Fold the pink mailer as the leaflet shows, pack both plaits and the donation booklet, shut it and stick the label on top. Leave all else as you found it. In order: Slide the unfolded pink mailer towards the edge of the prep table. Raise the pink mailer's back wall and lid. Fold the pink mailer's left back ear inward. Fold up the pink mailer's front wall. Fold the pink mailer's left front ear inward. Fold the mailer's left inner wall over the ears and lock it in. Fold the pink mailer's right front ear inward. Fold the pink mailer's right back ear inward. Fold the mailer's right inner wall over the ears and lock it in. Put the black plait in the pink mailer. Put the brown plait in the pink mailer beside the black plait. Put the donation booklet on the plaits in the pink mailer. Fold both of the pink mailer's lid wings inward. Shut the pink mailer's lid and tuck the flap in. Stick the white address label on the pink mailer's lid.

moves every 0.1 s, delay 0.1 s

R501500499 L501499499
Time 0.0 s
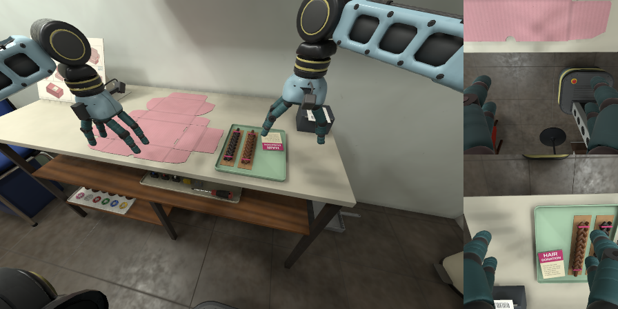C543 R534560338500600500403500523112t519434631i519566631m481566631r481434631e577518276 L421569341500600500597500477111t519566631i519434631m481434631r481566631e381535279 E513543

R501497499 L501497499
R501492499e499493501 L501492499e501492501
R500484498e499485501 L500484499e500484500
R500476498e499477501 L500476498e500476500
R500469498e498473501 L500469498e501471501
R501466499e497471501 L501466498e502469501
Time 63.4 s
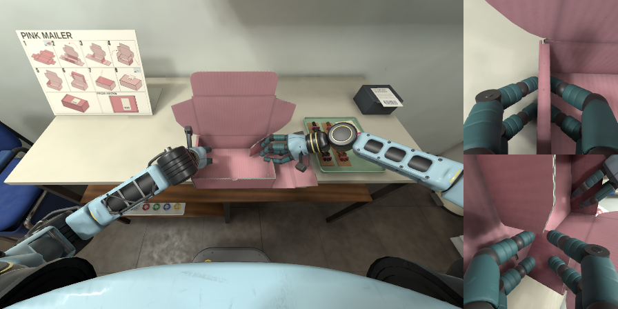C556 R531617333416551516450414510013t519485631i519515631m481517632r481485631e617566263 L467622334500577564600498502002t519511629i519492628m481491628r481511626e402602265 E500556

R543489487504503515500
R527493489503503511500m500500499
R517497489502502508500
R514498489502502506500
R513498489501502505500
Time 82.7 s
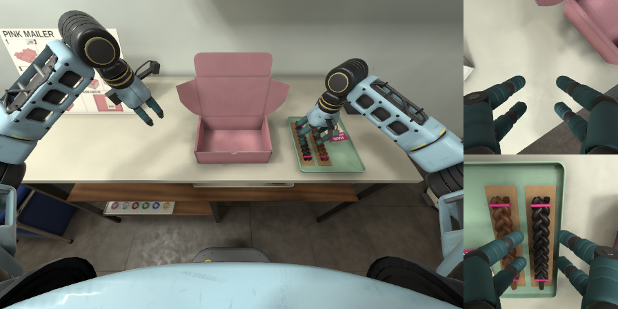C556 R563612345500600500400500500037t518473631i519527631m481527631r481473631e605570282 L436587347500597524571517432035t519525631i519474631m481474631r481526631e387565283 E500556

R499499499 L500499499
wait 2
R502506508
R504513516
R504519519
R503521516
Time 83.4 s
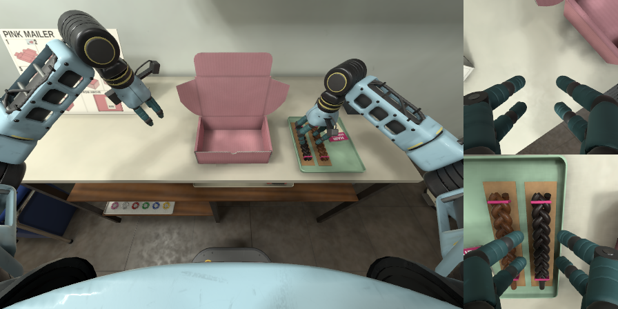C556 R563615348499600499400499500037t518473631i519527631m481527631r481473631e602570284 L436586347500597524571517432035t519525631i519474631m481474631r481526631e388565283 E500556

R502521510
R501520505t500505500i500496500m500495500r500505500
R499514502
R498507501t500510500i500490500m500490500r500510500
R497502500t500502500i500497500m500497500r500503500
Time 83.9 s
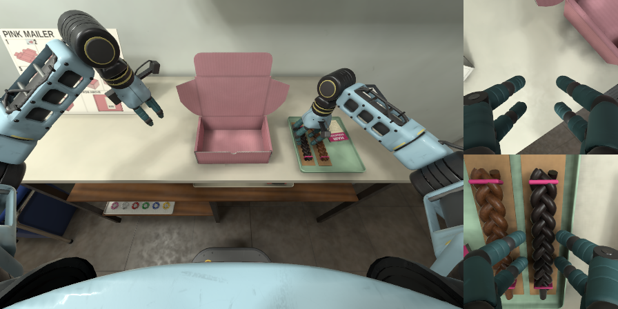C556 R564623352500600500400500500028t518478631i519522631m481522631r481478631e600573285 L436586347500597524571517432035t519525631i519474631m481474631r481526631e387565283 E500556

R496500499t500505498i500492498m500492498r500508498
Rt500508496i500487495m500487495r500514495
Rt500511496i500485495m500484494r500516494
Rt500509497
hold
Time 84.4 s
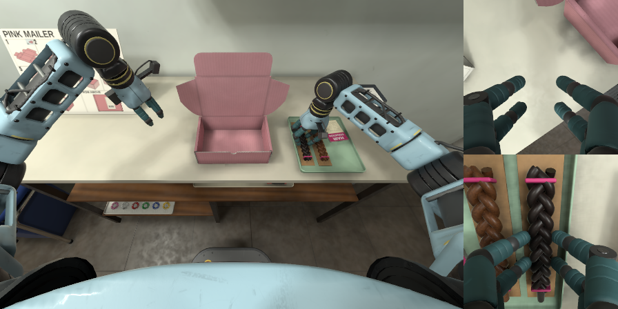C556 R563623352500600500400500500023t518481630i519520630m481520630r481481631e600573285 L436587347500597524571517432035t519525631i519474631m481474631r481526631e388565282 E500556

hold
R500481499 L500499498500512504500e497490500
R498463498500502500500 L500499498500524507500
R489451493500510500500 L499499498500534509500
R479451487500520500500 L499500499500537509500
R470457483500528500500e496484510 L500499499500538509500
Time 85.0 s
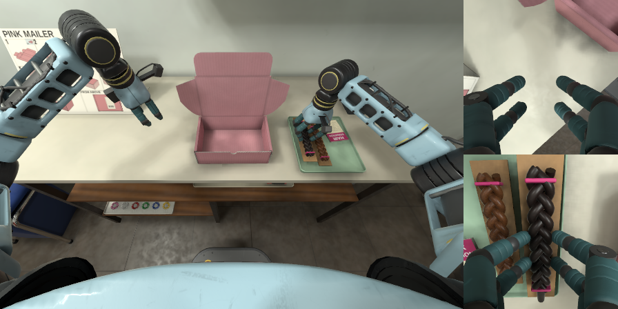C556 R560610350500600500400500509023t518481630i519520630m481520630r481481631e600570286 L436586346500597524544522413035t519525631i519474631m481474631r481526631e386562282 E500556

R465465481500533500500e497477511 L500500499500538509500
R462472481499536500500e495476512 L500500499500538510500
R460477482499537500500e491479514 L500500498500538510500
R456483487499537500500e485481517 L500499499500538510500
R453489492500537500500e479486519 L500499499500538509500t500499500i500502500m500501500r500499500
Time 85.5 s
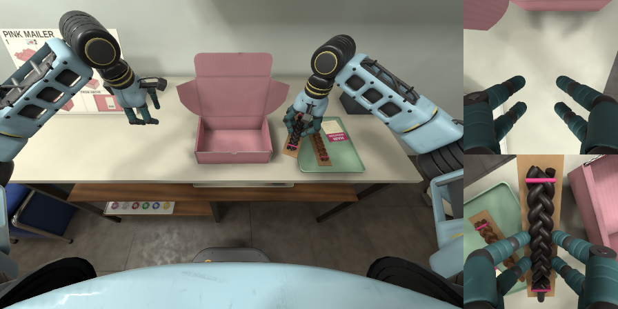C556 R546599344500600500414500551023t518481630i519520630m481520630r481481631e597561291 L436587346500597524495524403035t519525631i519474631m481474631r481526631e386560282 E500556

R450494497500537501500 L500499499500538509500i500501500
R448498501500536501500 L500499499500538509500
R447500503500536501500e463493522 L501500498500538510500
R447501504501536501500e462493520 L501500498500538510500
R444503507505535502500e462494517 L501499498500538510500
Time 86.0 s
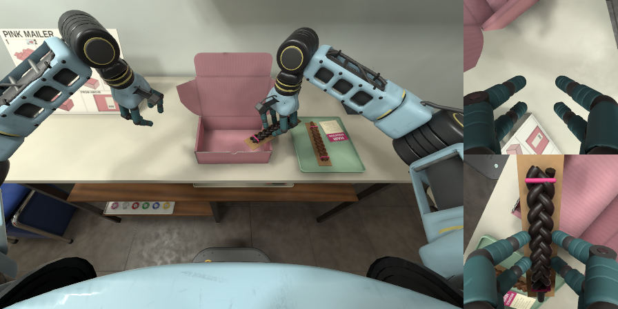C556 R523597344500600500456500590023t518481630i519520630m481520630r481481631e584558300 L436587346500597524438519424033t519525631i519475631m481475631r481525631e385559281 E500556

R441505509510534503500 L501499499500538509500
R438507514517531504500 L501499499500538509500
R440508516521526504500 L500500499500537510500m500501500
R457506512518517503500 L500499499500537510500
R477503506 L501499498500536509500
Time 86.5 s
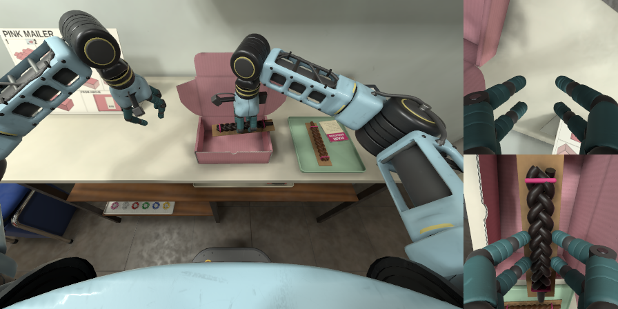C556 R501600349500599517494483598023t518481630i519520630m481520630r481481631e567558305 L436587346500597524408509463033t519525631i519475631m481475631r481525631e385558281 E500556

L502499498500526506500
R499500500 L502499499
R501500499501500501500
hold
R501499499
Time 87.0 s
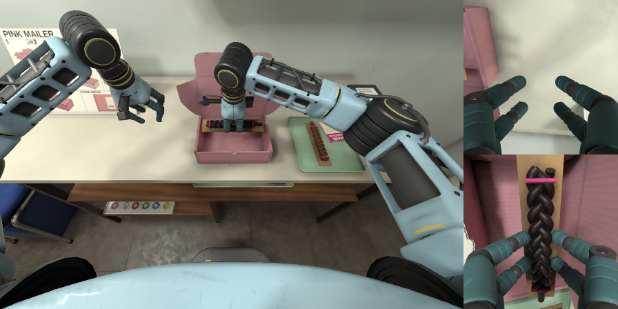C556 R497601351500597524499476597023t518481630i519520630m481520630r481481631e566559306 L436587346500597524400503490033t519525631i519475631m481476631r481525631e385558281 E500556

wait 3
R502499499 L502498498
hold
hold
R502500499 L501499499
hold
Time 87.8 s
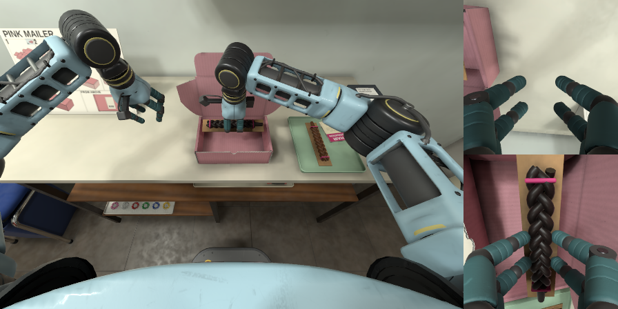C556 R498601351499597524499476597023t518481630i519520630m481520630r481481631e567559305 L436586346500597524401503490033t519525631i519475631m481476631r481525631e385558281 E500556

hold
hold
R501515503
R500531507
R500541509
R500541509t500508498i500485495r500515494e495514498
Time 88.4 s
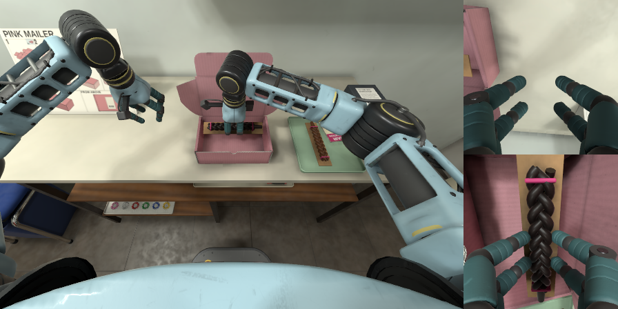C556 R498609353500597524499476597023t518481630i519520630m481520630r481481631e566562305 L436586346500597524401503490033t519525631i519475631m481476631r481525631e385558281 E500556

R500535506
R501528503
R501522501
R501517500
R501511499
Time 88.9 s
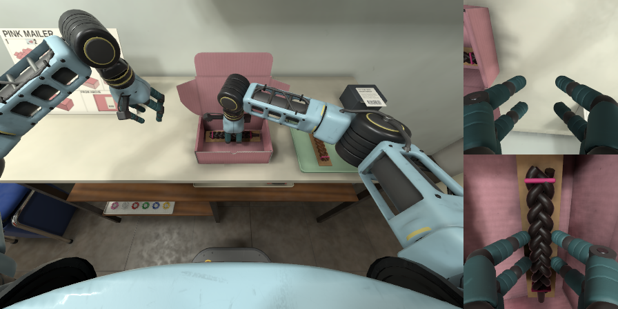C556 R498621355500597524499476597023t518480630i519520630m481520630r481481630e565566304 L436586346500597524401503490033t519525631i519475631m481476631r481525631e385558281 E500556

Rt500506498i500489496m500489496r500511496
Rt500502500i500496499m500496499r500504499
Rt500499500i500501500m500501500r500499500
Rt500497500i500503500m500503500r500497500
hold
hold
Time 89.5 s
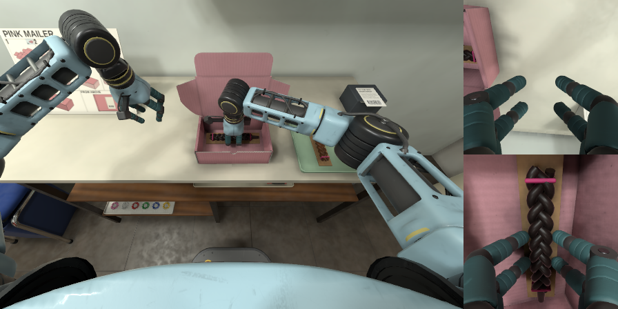C556 R498622355499597524499476597027t518478630i519522631m481522631r481478631e565567304 L436586346500597524401503490033t519525631i519475631m481476631r481525631e385558281 E500556

Rm500501500
Rt500499500i500501500m500501500r500499500
Rm500501500
Rm500501500r500499500
Rt500499501i500501501
hold
Rm500501500
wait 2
R501476496
R502453493500499500500
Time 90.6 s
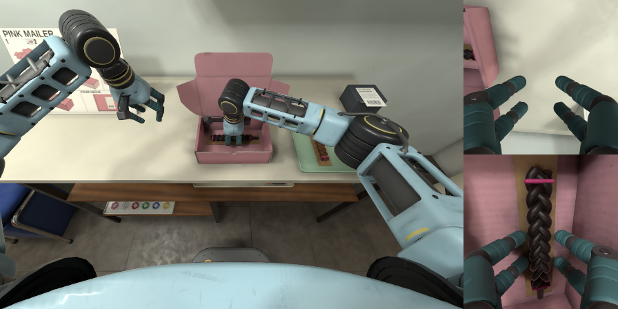C556 R498622354499597524499476597032t518476631i519524631m481524631r481476631e565567304 L436586346500597524401503490033t519525631i519475631m481476631r481525631e385558281 E500556

R509437490500496499500
R519436490499491498500t500499500i500501500m500501501r500498501e518472502
R538451492498482497500e534477496
R555468494496474497500t500498499i500502499m500502500
R568482496495468496500t500499500i500502500m500501500
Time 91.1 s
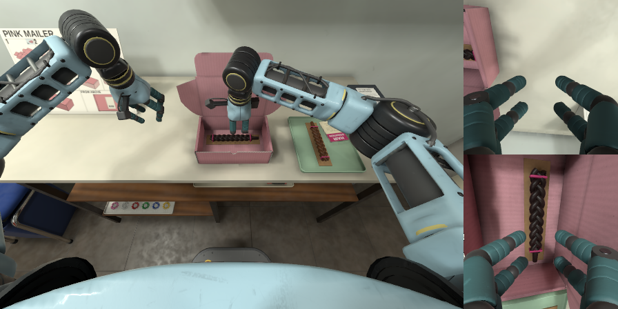C556 R505600351498597523486477596034t518475631i519525631m481525631r481475631e576557304 L436586346500597524401503490033t519525631i519475631m481476631r481525631e386558282 E500556

R574489497495465496500t500498500m500501500r500498500
R574493497495464495500i500501500m500501500
R573495497495464495500
R569499495495464495500
R566503494495464495500e535495473
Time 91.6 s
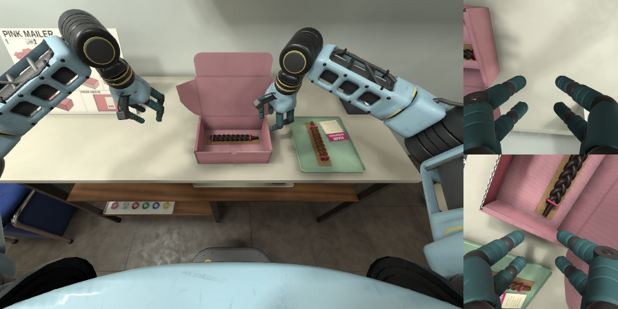C556 R536596350494599514437486576037t518473631i519527631m481527631r481473631e596556293 L436586346500597524401503490033t519525631i519475631m481476631r481525631e385558281 E500556

R563507492495464495500
R560509491496464495500
R559510491496464495500
R558510491496464495500
R557512491495464495500
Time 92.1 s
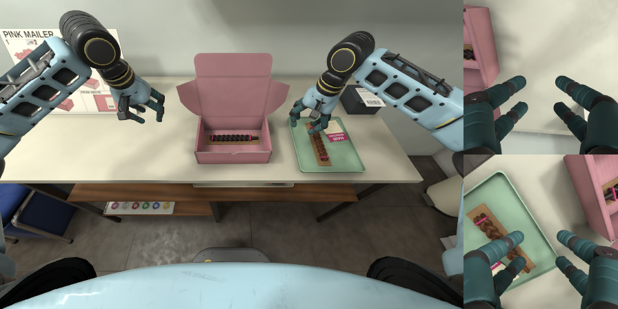C556 R559599347495600506408493539037t518473631i519527631m481527631r481473631e608555282 L436587346500597524401503490033t519525631i519475631m481476631r481525631e385558281 E500556

R553516491495466495500
R541527492497473496500
R527536495498482497500
R514530497
R506518498
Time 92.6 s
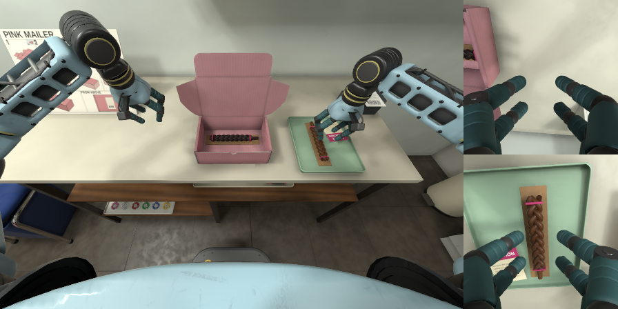C556 R577610345499600500400499501037t518473631i519527631m481527631r481473631e612557276 L436586346500597524401502490033t519525631i519475631m481476631r481525631e385558282 E500556

hold
hold
hold
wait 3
R498499500
hold
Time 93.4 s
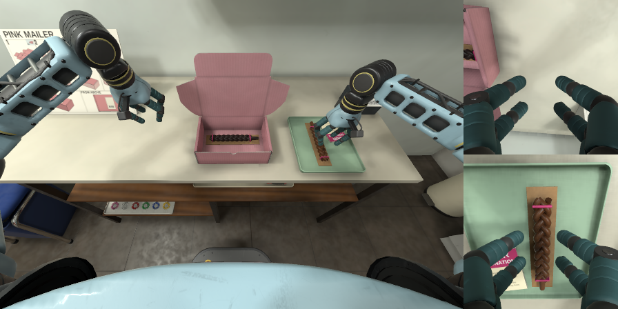C556 R578613344500600500400500500037t518473631i519527631m481527631r481473631e612558276 L436587346500597524401502490033t519525631i519475631m481476631r481525631e385558281 E500556

hold
R499499499
hold
hold
R500506508
R500513516
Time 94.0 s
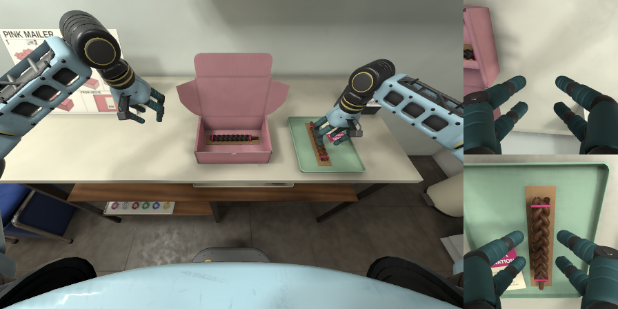C556 R578613346500600500400500500037t518473631i519527631m481527631r481473631e612558277 L436586346500597524401502490033t519525631i519475631m481476631r481525631e385558282 E500556

R499519519
R499521517
R499521511e491504511
R500520506
R500514502
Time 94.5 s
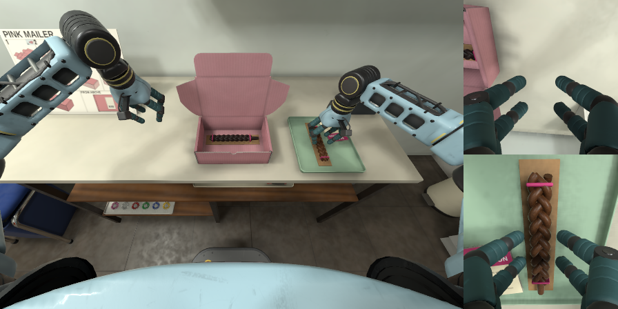C556 R578621352500600499400500500037t518473631i519527631m481527631r481473631e608560281 L436586346500597524401502490033t519525631i519475631m481476631r481525631e385558281 E500556

hold
hold
Rt500505500i500495500m500495500r500506500
hold
Rt500505500i500495500m500495500r500506500
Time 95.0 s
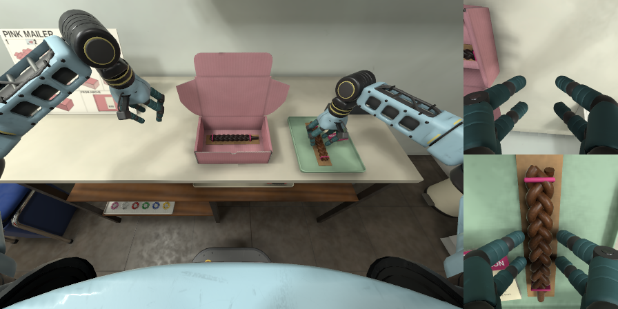C556 R577623352500600500400500500031t518476631i519524631m481524631r481476631e608561282 L436586346500597524401502490033t519525631i519475631m481476631r481525631e385558281 E500556

Rt500503499i500496499m500496499r500504499
Rt500506498i500491497m500491497r500509497
Rt500505500i500495500m500495500r500506500
Rt500501500i500498500m500497500r500503499
Rt500505499i500492498m500491498r500509497
Rt500509496i500485494m500484494r500515494
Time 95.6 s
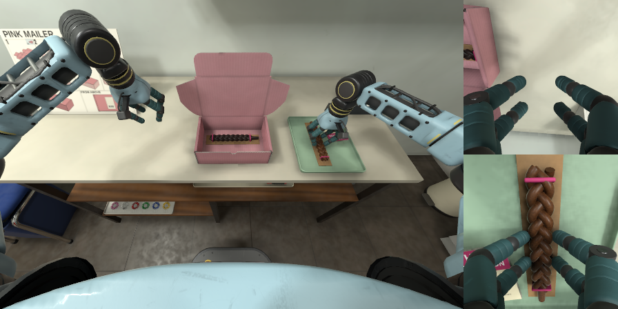C556 R577623352500600500400500500024t518480631i519520631m481520631r481480631e608561282 L436586346500597524401502490033t519525631i519475631m481476631r481525631e385558282 E500556

Ri500484494m500483494r500516494
Rt500509497
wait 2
R499481499
R496463498500502500500
R483452495500509500500
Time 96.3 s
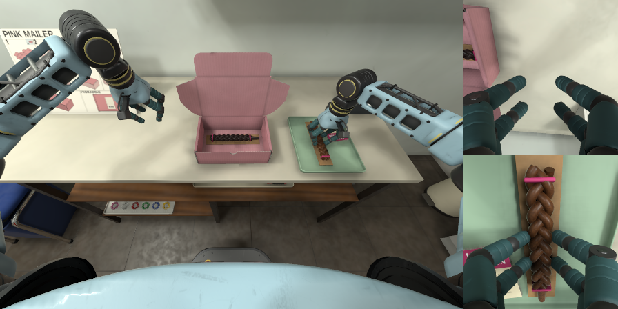C556 R577618352500600500400500500023t518480630i519520630m481520631r481481631e608559281 L436586346500597524401502490033t519525631i519475631m481476631r481525631e385558281 E500556

R468453490500517500500
R452460485500525500500
R441467482500530500500
R436471481500534500500
R434475482499535500500e477496523
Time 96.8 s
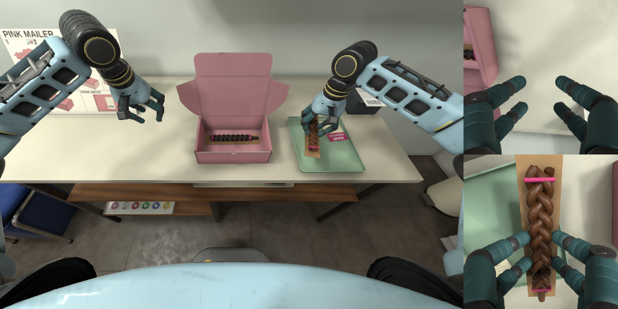C556 R556601346500600500408500538023t518481630i519520630m481520631r481481631e605556286 L436586346500597524401502490033t519525631i519475631m481476631r481525631e385558282 E500556

R436481486499536501500e473496525
R438487491500536501500e468497527
R442494496500537501500e466499526
R444497500500537500500
R446500502500537500500
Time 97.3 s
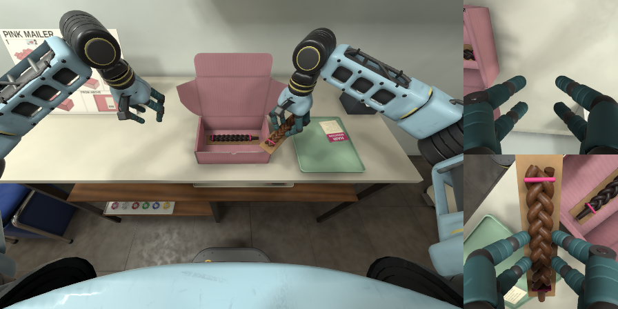C556 R534597343500600500435501576023t518481630i519520630m481520631r481481631e592555296 L436586346500597524401502490033t519525631i519475631m481476631r481525631e385558282 E500556

R446501502500537500500
R444502502498536500500
R440504501495536500500
R435507499491533499500
R435509496487529498500
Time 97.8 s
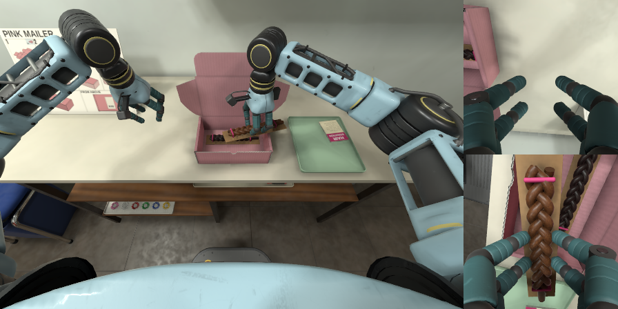C556 R507599344501600492486508599023t518481630i519520630m481520631r481481631e571556305 L436586346500597524401502490033t519525631i519475631m481476631r481525631e385558281 E500556

R452508496489520498500
R474504496
hold
hold
R501500499501500501500
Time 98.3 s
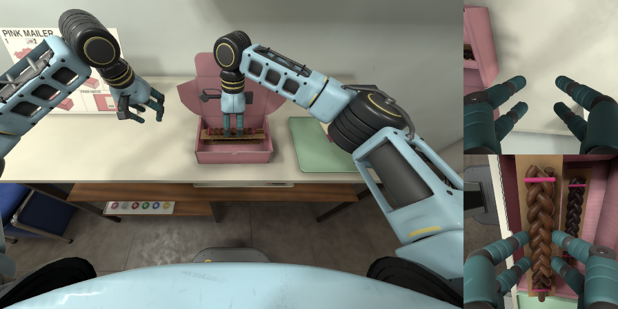C556 R497600343501599484499516599023t518481630i519520630m481520631r481481631e558557307 L436586346500597524401502490033t519525631i519475631m481476631r481525631e385558281 E500556

hold
hold
R501516499
R502532499e501513498
R502542499e501516497
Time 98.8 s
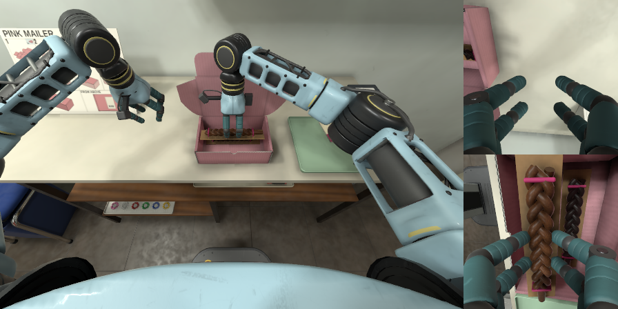C556 R497607343500599484499516599023t518481630i519520630m481520631r481481631e558559306 L436586346500597524401503490033t519525631i519475631m481476631r481525631e385558281 E500556

R502542499e500516497
R501535499
R501528499
R501522498
R501518499
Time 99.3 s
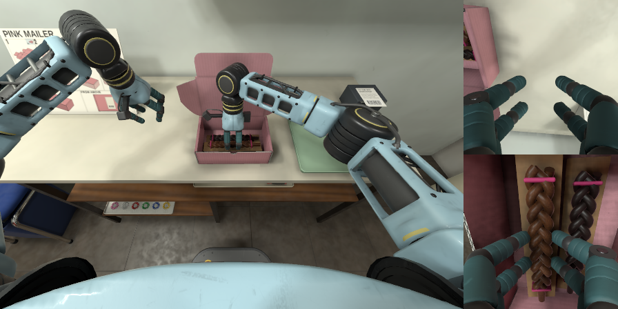C556 R497620343500599484499516599023t518481630i519520630m481520631r481481631e558565305 L436586346500597524401503490033t519525631i519475631m481476631r481525631e385558281 E500556

R501511499
R501505499t500506498i500489496m500488495r500512496
Rt500502500i500496499m500496499r500504499
Rt500499500i500501500m500501500r500499500
Rt500497500i500503500m500503500r500497500
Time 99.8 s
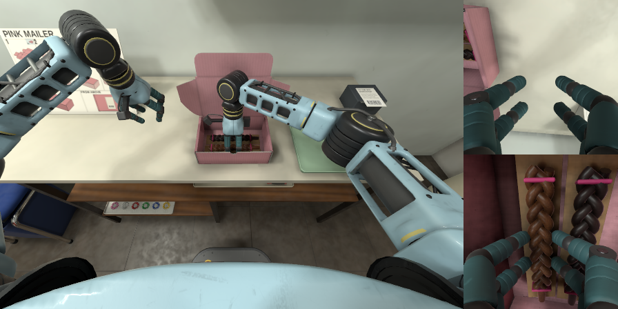C556 R497623343500599484499516599026t518479631i519521631m481521631r481479631e558566305 L436586346500597524401503490033t519525631i519475631m481476631r481525631e385558281 E500556

Ri500502500m500502500
hold
hold
Rt500501500
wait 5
R502500499
hold
hold
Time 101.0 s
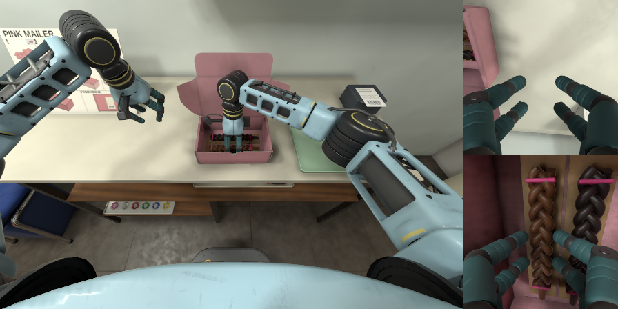C556 R498623343500599484499516599028t518478630i519522631m481522631r481478631e558566305 L436586346500597524401503490033t519525631i519475631m481476631r481525631e385558281 E500556

hold
R501474500
R502450501t500495500i500506500m500507500r500494500
R511433503t500493500r500493500
R523435504501499500500i500506500e516470504
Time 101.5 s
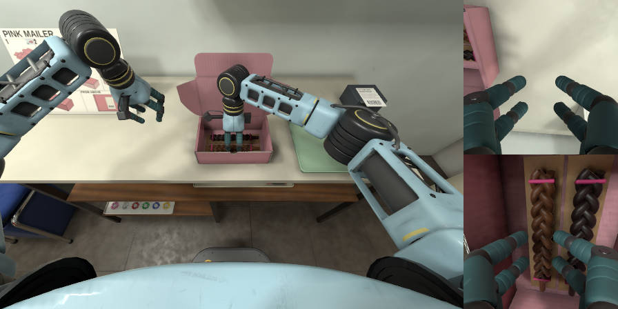C556 R498613344500599484499516599032t518476630i519525631m481525631r481475631e560561306 L436586346500597524401503490033t519525631i519475631m481476631r481525631e385558281 E500556

R543451506502498500500t500485500i500515500m500515500r500485500e532476500
R561469508503497500500t500494501i500506500m500506500r500494500
R573484510503497500500t500485500i500516500m500515500r500485500
R578490510503497500500t500496500i500505500m500505500r500495500
R579494511503497500500t500485500i500516500m500515500r500484500
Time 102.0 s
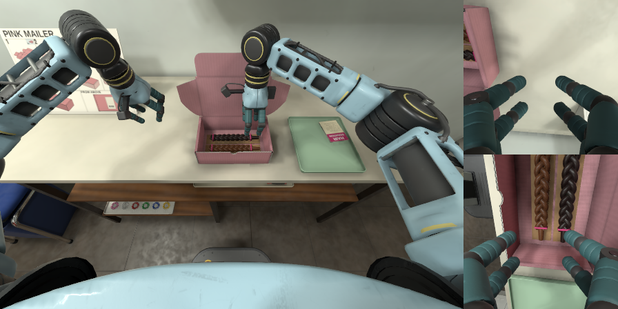C556 R521597348500599489495511599065t518459631i519540631m481540631r481460631e577555303 L436586346500597524401503490033t519525631i519475631m481476631r481525631e385558281 E500556

R578497511503496500500t500495500i500505500m500505500r500495500
R577502513503497500500t500485500i500515500m500515500r500485500
R577507515503497499500t500482500i500519500m500519500r500481500e535497480
R576511517503497499500t500485500 Le500496501
R576512518503497499500t500491499
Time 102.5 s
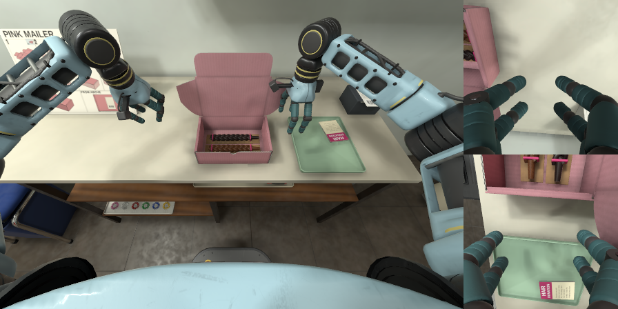C556 R550597353500600493491507599102t518440632i519558632m481558632r481442632e595555295 L436586346500597524401503490033t519525631i519475631m481476631r481525631e385558281 E500556

R575512519504497500500
R575513518504497500500
R574514518504497500500
R570517517504497499500
R554528513
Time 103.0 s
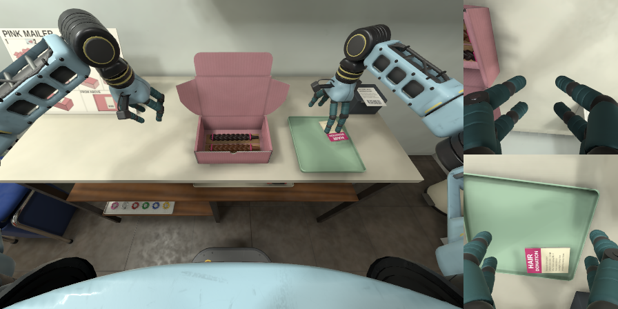C556 R581603362499600497486503599112t518435631i519565631m481565631r481434631e601555289 L436586346500597524401502490033t519525631i519475631m481476631r481525631e384556281 E500556

R535538508
R517532504
R507519501
hold
R500501499501500500500
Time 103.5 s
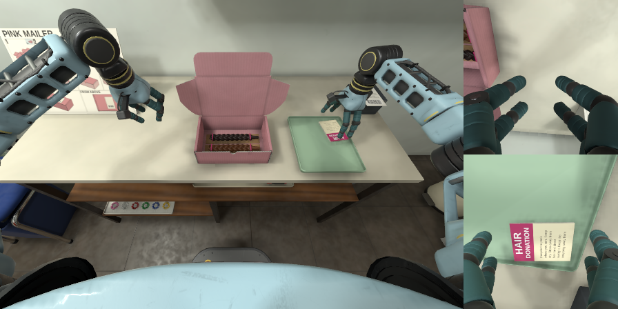C556 R593614365500600499485501599112t518435631i519565631m481565631r481434631e601559289 L436586346500597524401502490033t519525631i519475631m481476631r481525631e384556281 E500556

hold
hold
R506507492
R512514485501500500500
R514519482
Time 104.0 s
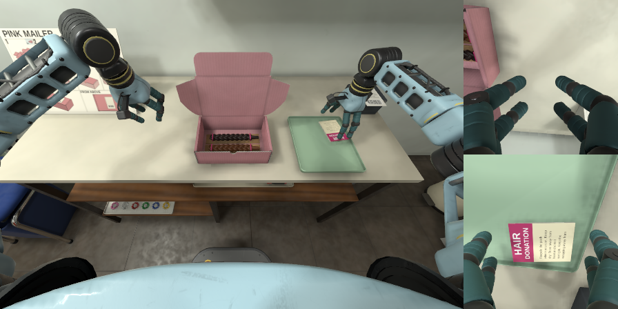C556 R594615364500600500485500599112t518435631i519565631m481565631r481434631e603560287 L436586346500597524401502490033t519525631i519475631m481476631r481525631e385556281 E500556

R512520485e511503487
R507519491
R503516496500499500500
R500510498
R499505498
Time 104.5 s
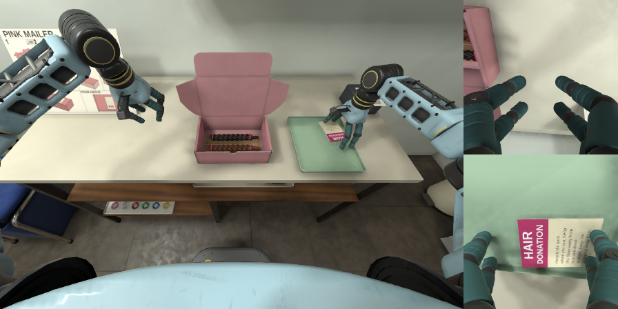C556 R598623360500600500485500599112t518435631i519565631m481565631r481434631e606561283 L436586346500597524401502490033t519525631i519475631m481476631r481525631e384557281 E500556

R499502494500500500500
R498501491m500499500
R497501488
R497501488i500498501
R498501491i500497501m500497501
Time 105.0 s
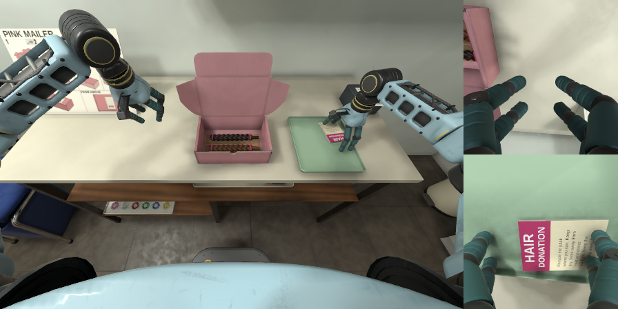C556 R597624357500600501485499599112t518435631i519567630m481567630r481434631e608561281 L436586346500597524401502490033t519525631i519475631m481476631r481525631e385557281 E500556

R499499494m500496501
R499491498i500496501
R499483501i500496501m500496501
R497480512m500498501
R496483520i500501500m500501500
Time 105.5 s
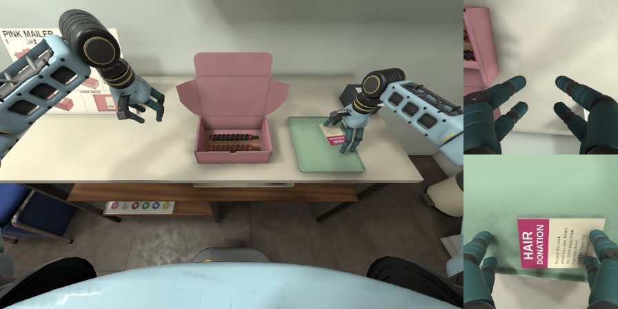C556 R597621356500600501484499599112t518435631i519564631m481564631r481434631e608560281 L436586346500597524401502490033t519525631i519475631m481476631r481525631e384557281 E500556

R496490518
hold
hold
hold
R500499499
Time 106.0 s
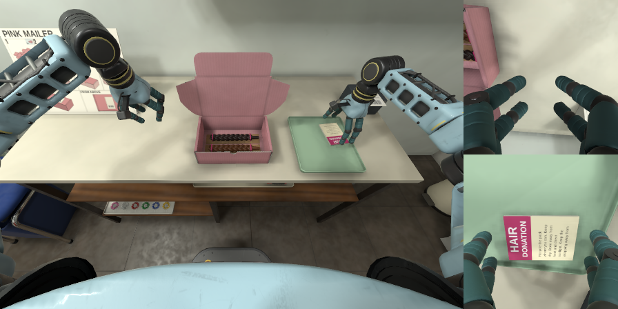C556 R596618362500600500484500599112t518435631i519565631m481565631r481434631e605560285 L436586346500597524401502490033t519525631i519475631m481476631r481525631e384556281 E500556

hold
R500504500
R500513499500501500500
R500520499
R500523499
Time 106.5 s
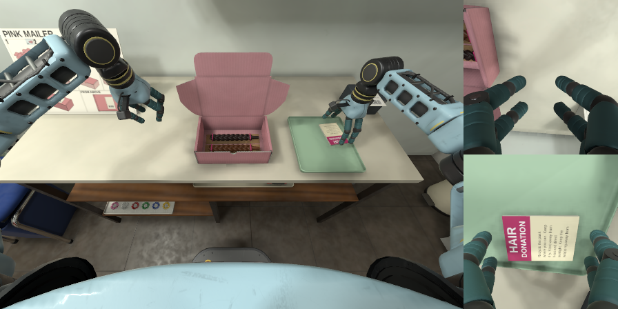C556 R596620362500600500485500599112t518435631i519565631m481565631r481434631e604561285 L436586346500597524401502490033t519525631i519475631m481476631r481525631e385557281 E500556

R499518499
hold
hold
Rt501500501r500501500
R500503499i500499500
